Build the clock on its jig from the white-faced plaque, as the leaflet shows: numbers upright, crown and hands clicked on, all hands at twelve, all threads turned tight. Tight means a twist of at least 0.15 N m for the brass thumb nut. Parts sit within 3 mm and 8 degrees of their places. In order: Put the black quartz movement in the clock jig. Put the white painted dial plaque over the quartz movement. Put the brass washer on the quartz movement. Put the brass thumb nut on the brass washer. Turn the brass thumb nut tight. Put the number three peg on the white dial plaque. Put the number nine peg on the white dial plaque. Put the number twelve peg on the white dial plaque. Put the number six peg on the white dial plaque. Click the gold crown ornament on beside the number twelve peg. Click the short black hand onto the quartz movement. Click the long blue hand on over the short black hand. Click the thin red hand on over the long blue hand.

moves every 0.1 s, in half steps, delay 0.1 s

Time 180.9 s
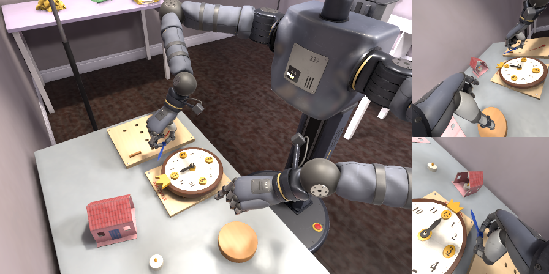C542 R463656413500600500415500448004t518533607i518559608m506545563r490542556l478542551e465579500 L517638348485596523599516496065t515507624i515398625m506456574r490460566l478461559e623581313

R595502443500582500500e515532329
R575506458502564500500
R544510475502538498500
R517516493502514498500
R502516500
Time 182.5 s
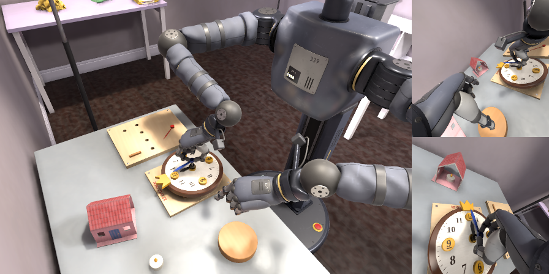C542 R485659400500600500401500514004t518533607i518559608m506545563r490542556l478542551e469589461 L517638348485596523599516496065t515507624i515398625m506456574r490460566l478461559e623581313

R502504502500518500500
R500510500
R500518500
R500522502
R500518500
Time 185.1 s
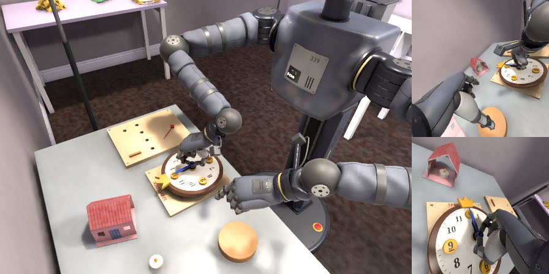C542 R485664400499600500402499522004t517533606i519559608m506545563r490543556l478542551e470593460 L517638348485596523599516496065t515507624i515398625m506456574r490460566l478461559e623581313

R500504500500508498500
R500504500500516500500
R502504500500522500500
R502506500502516500500
R500508500
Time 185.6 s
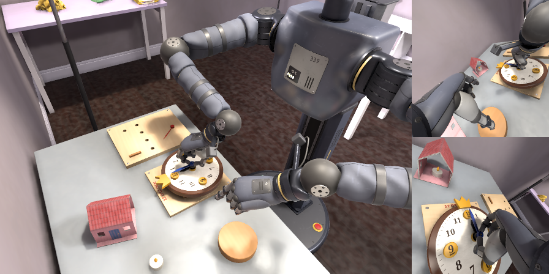C542 R485664400500600500405500530004t518533606i519559608m506545563r490543556l478542551e470594458 L517638348485596523599516496065t515507624i515398625m506456574r490460566l478461559e623581313

R502512500500502498500
R502516500
hold
hold
hold
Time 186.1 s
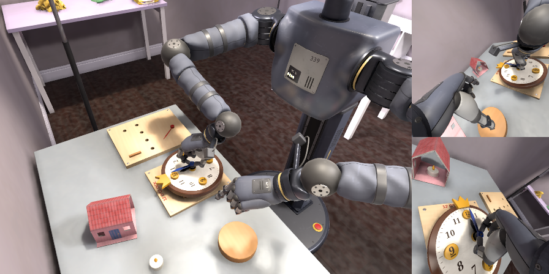C542 R485664400500600500406500535004t517533606i519559608m506545563r490543556l478542551e471595458 L517638349485596523599516496065t515507624i515398625m506456574r490460566l478461559e623581313

R502518500t503520489i504479485
R502520500i505478484
R502522500t503521487i504478486
R502524500
hold
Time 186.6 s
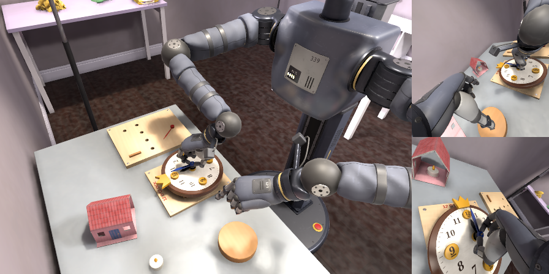C542 R485665400499600500406500535004t517533606i518559607m506545563r490543556l478542551e471595458 L517638349485596523599516496065t515507624i515398625m506456574r490460566l478461559e623581313

hold
R500514500t501511495i502488494
R500508500t500499500i500499500
R500502500t500498500i500501500
R498498500t500497500i500502500
R500496502t500496500i500504500
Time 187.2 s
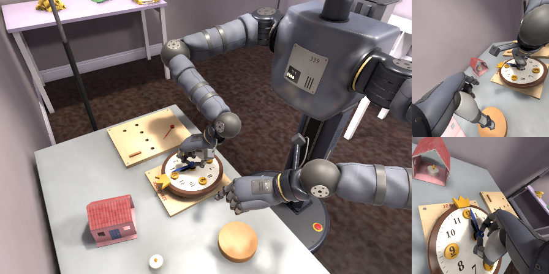C542 R485665400500600500406500535005t517532605i518560607m506545563r490543556l478542551e471596458 L517638348485596523599516496065t515507624i515398625m506456574r490460566l478461559e623581313

R500494504500498500500t500493501i499508500m500499503r500499502l500499501
R495484512500486500500t500495501i499506500m500500506r500498504l501498505e491478517
R490472525500470500500m500500506r500499503l500499503e481464543
R482472547500444500500m500500506r500499506l501498503e472452582
R475478566500422500500m500499505l501498503e470446622
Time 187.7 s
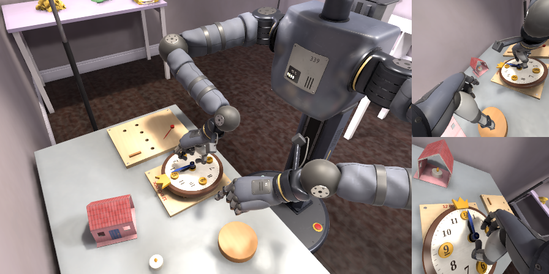C542 R484661403500600500403500524016t517525606i517568608m506544568r490541560l478540555e468591462 L517638348485596523599516496065t515507624i515398625m506456574r490460566l478461559e623581313

R472488576500410500500m500499504r500499505e478452657
R474496580500406500500r500500502e498460678
R474498580500406498500r500500502l500500501e523470690
R474500576500410498500e544478684
R477500566498420500500l500501501e553480645
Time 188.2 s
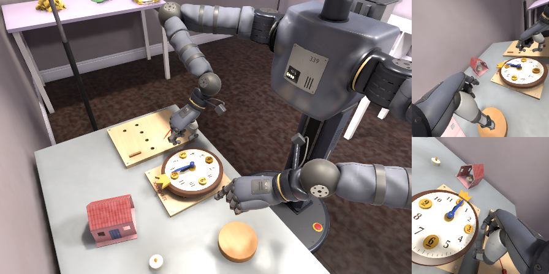C542 R477658423500600501417501445015t518525606i517568608m506543574r490540565l479538558e466579505 L517638348485596524599516496065t515507624i515398625m506456574r490460566l478461559e623581313

R480500557498432500500e552482608
R480502549500440498500l500501501
R483500539500448500500
R485498533500456500500
R487500533500460500500
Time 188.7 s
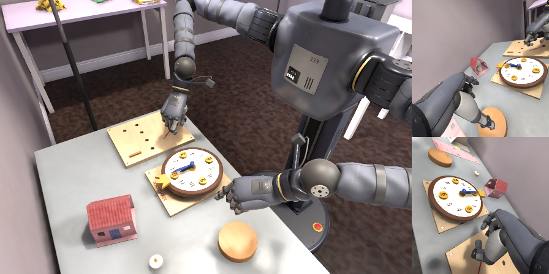C542 R471658438500600500466500406015t518525606i517568608m506543574r490540566l478539559e479575533 L517638348485596523599516496065t515507624i515398625m506456574r490460566l478461559e623581313

R488500531500462500500
R488500531500460500500l501500500e516516523
R487502535500456500500e516532523
R487504539500454500500e514532521
R487504539500452500500e509524515
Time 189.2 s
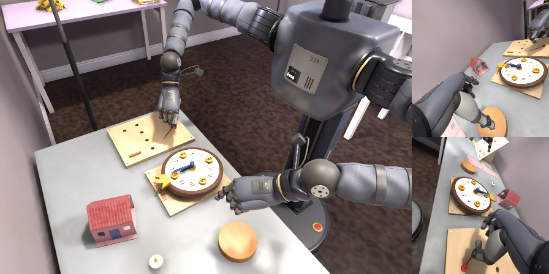C542 R468658447500600500503500400015t518525606i517568608m506543574r490540566l479539559e484576540 L517638348485596523599516496065t515507624i515398625m506456574r490460566l478461559e623581313

R487508539500450500500e502520504
R484530545500442500500e491524491 Le500502498
R482552549500438500500e480524476 Le500500498
R487554535500454500500e482516473
R493540517500478500500
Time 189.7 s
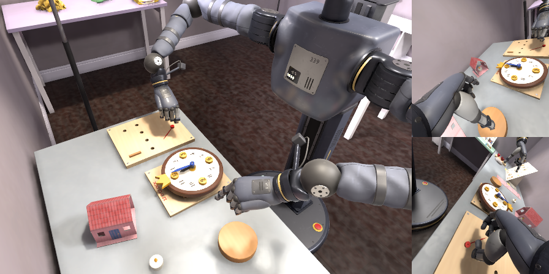C542 R464663458500600500546500411015t518525606i517568608m506543574r490540566l479539559e483583540 L517638348485596523599516496065t515507624i515398625m506456574r490460566l478461559e623581313

R498520506
hold
hold
hold
R500518500500498502500
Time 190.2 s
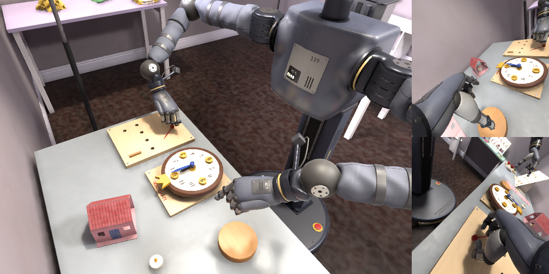C542 R462670462500600500559500419015t518525606i517568608m506543574r490540566l479539559e481584537 L517638348485596523599516496065t515507624i515398625m506456574r490460566l478461559e623581313

R500536500t500504500i500496500
R500536500500500500500t500505500i500495500
R502526500i501495500
R500512500t500503500i501495500
R500504500i501495500
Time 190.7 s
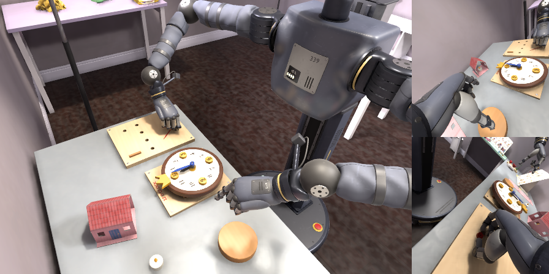C542 R462677462500600500560500420009t518530606i518563608m506543574r490540566l479539559e479586535 L517638348485596523599516496065t515507624i515398625m506456574r490460566l478461559e623581313

Rt500502500i500495500
Rt500503500i500495500
Rt500502498i500497498r500500499
Rt501509495i502491494m500500498r500500497l500500498
Rt502516491i503485490m500500497
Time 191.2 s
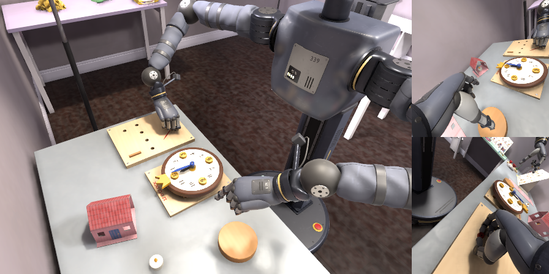C542 R463678461500600500560500420004t517532607i518559608m506543574r490540566l479539559e479586535 L517638348485596523599516496065t515507624i515398625m506456574r490460566l478461559e623581313

Rt502517490i503484489m500500497r500500497l501500497
R500496500t502515492i503485491m500500497r500500497
R500492500t501510495i501489494m500500497r500500497l501501498
R502478496t501508496i501490495m500500497r500500497l500500498
R505460488500504500500m500500497r500500497l500500498
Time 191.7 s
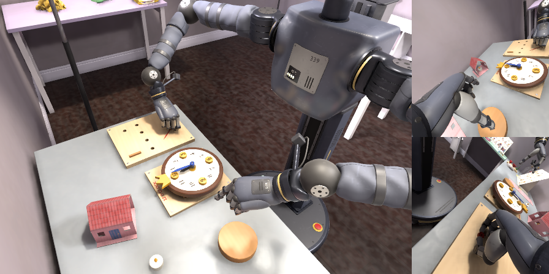C542 R462677462500600500560500420003t518533606i518559608m506543570r490540562l479540556e480586535 L517638348485596523599516496065t515507624i515398625m506456574r490460566l478461559e623581313

R513434461500512500500m500500497l500500498
R525414432500520500500m500500497r500501497l500501498
R533422406500528500500
R539444389500532500500m500501498l500501498e471466456
R541470383500534500500e457464429
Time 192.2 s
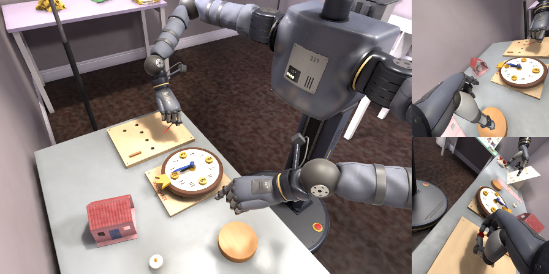C542 R467660448500600500548500412003t518533606i518559608m506543564r490541557l479541552e480582535 L517638348485596523599516496065t515507624i515398625m506456574r490460566l478461559e623581313

R541490385500536500500t501509495i502489494m500501499r500501499l500501499e456478416
R541500389500536498500t501511495i503487493m500501499e459488411
R540502393498534498500t501514493i503485491r499502499e463494405
R538502397498532500500t502516491i502483489e469504403
R536502398498532500500t503517490i499483488e475512406
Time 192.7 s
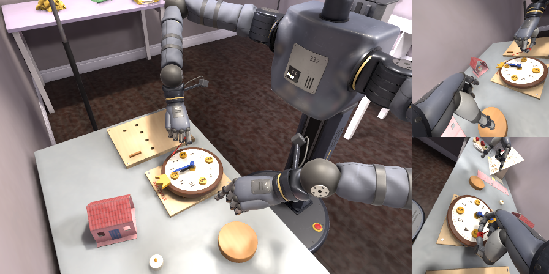C542 R479656417500600501517501402003t517533606i523558608m506545563r490542556l478542551e468576512 L517638348485596523599516496065t515507624i515398625m506456574r490460566l478461559e623581313

R526504424498524500500t504518489i502481487
R516510455500514502500
R506514480500508502500t503518489i503482487
R500516496t502513493i502486491r500501499
R498512502t501508495i501490493m500500499l500500499
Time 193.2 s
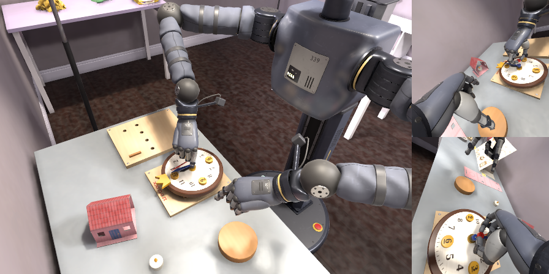C542 R485657399500600501500501400004t517533607i519558609m506545563r490543556l478542551e465579495 L517638348485596523599516496065t515507624i515398625m506456574r490460566l478461559e623581313

R500508502i501490494
R500504500
Rt501508496i502490494m500500501l501500501
hold
hold
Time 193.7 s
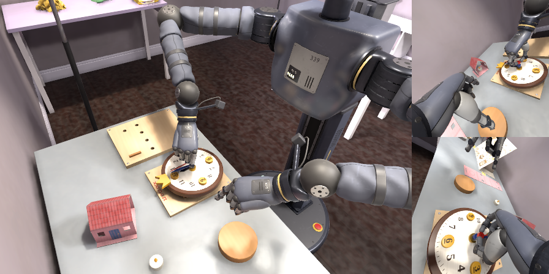C542 R485659399500600500499500400004t518533607i518559609m506545562r490544555l478542550e465581495 L517638348485596523599516496065t515507624i515398625m506456574r490460566l478461559e623581313

hold
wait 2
R500502500
R500504500500502500500
R502510500
R502516500
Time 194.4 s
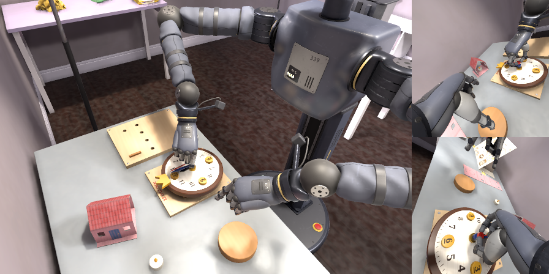C542 R485660399500600500498500400004t518533607i518559609m506545563r490544555l478542551e465581495 L517638348485596523599516496065t515507624i515398625m506456574r490460566l478461559e623581313

R500512500
hold
Rt501509495i502489493
Rt501508496i502490494
hold
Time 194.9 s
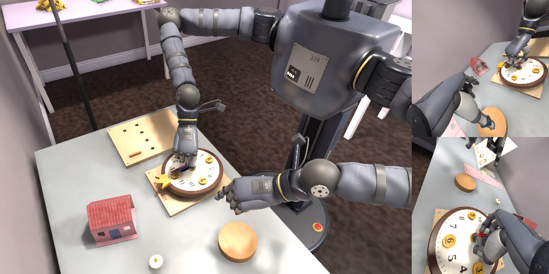C542 R485662399500600500498500400004t518533607i518559608m506545563r490544555l478542551e465583495 L517638348485596523599516496065t515507624i515398625m506456574r490460566l478461559e623581313

Rt501510495i503488493
Rt501512494i503487492
Rt501514492i502485490
Rt502516491i499484489
R500504500
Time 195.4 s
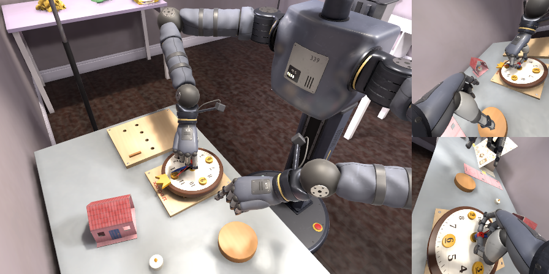C542 R485662399500600500498500400004t517533607i522558608m506545563r490544555l478542551e465583495 L517638348485596523599516496065t515507624i515398625m506456574r490460566l478461559e623581313

R500510500t503510495i501488492m500500499
R498512502t501507498i501490494
R500514502t501509497i502488493
Rt501511495i502488493
R498510502t501513494i502486492m500500501
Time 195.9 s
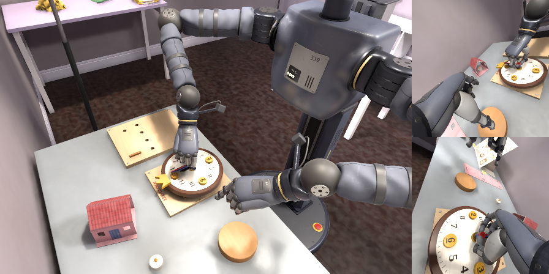C542 R485663399500600500498500400000t518535605i522555606m506545562r490544555l478542551e465584495 L517638348485596523599516496065t515507624i515398625m506456574r490460566l478461559e623581313

Rt502514494i500487492
Rt502515493i503486491
Rt501511495i502489494
R494504502t500502499i500498499
R492500499t499495501i499505502
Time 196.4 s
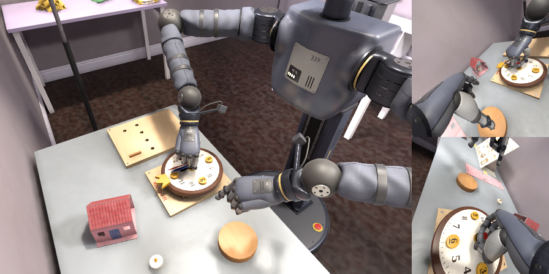C542 R486664400500600500499500400000t520539603i520550603m506545563r490544555l478542551e465584494 L517638348485596523599516496065t515507624i515398625m506456574r490460566l478461559e623581313

Rt499493503i499507502
R492498499t499493503i499507502
Rt498493502i499505501
Rt497492501i498509501m500499505r500498504l500498504
R496498500t498493501i499508501m500499506r500499503l500499503
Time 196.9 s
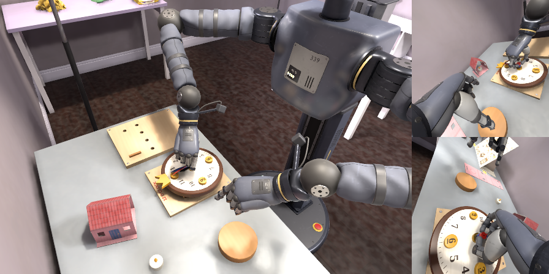C542 R485663399499600500498500400005t519532605i519558606m506545563r490544555l478542551e465584494 L517638348485596523599516496065t515507624i515398625m506456574r490460566l478461559e623581313

R498494500t499499501i499505501m500500506r500499505l501498505
R498492500t500501501i500501501m500500506l500500503
R496492500m500499505r500497504l500500503
Rr500498504l500500502
Rm500500502
